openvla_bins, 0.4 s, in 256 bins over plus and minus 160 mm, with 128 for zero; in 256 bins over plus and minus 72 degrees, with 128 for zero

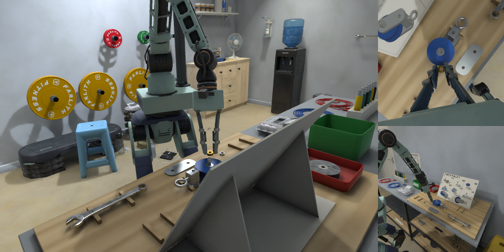R 68 69 792, 5 100 3, -100 5 -3, 20. Base. Camera 424, -4 -94 -35

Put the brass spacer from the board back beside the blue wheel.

122 125 88 128 136 131 0 128 128 128
